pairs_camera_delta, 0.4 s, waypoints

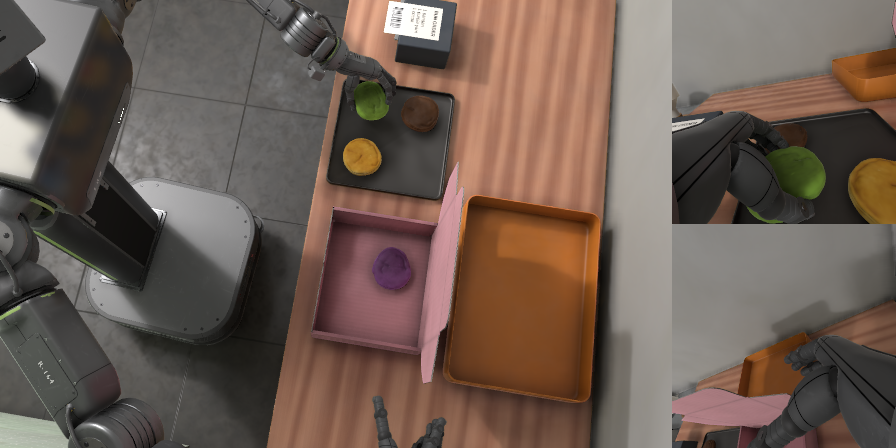R 100 260 900, 17 -81 56, 87 39 30, 81, tips 13 -10 103, 18 89 104, 3 90 105, -11 90 102, -24 88 86. L 72 -247 1338, 21 70 69, -97 21 8, 58, tips 13 -3 104, 17 -72 105, 3 -76 105, -11 -70 102, -23 -70 92. Base. Camera 1284, 0 -27 -96

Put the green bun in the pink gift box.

R: position x=+0 y=+0 z=+0 thumb thumb_x=+0 thumb_y=+0 thumb_z=+0 index index_x=+0 index_y=+0 index_z=+0 ring ring_x=+0 ring_y=+0 ring_z=+0 | L: position x=-8 y=+54 z=-67 rotation rx=+0.1 ry=+3.1 rz=+11.5 grip=-3 thumb thumb_x=+0 thumb_y=-2 thumb_z=+0 index index_x=+0 index_y=+1 index_z=+0 middle middle_x=+0 middle_y=+1 middle_z=+0 ring ring_x=+0 ring_y=+2 ring_z=+0 little little_x=+0 little_y=+1 little_z=+0 | base forward=+0 left=+0 turn_left=+0.0
